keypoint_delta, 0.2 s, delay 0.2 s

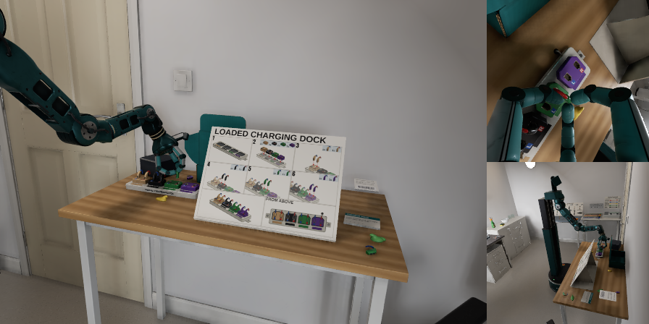R -229 374 1157, 47 83 -31, -10 -29 -95, 10, tips 0 -14 136, 11 6 136, -11 6 135. Base. Camera 446, 1 27 96, 100 -3 0

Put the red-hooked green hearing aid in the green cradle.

R500518497500500502501504511t500501499i499498499m501499499 B500500500
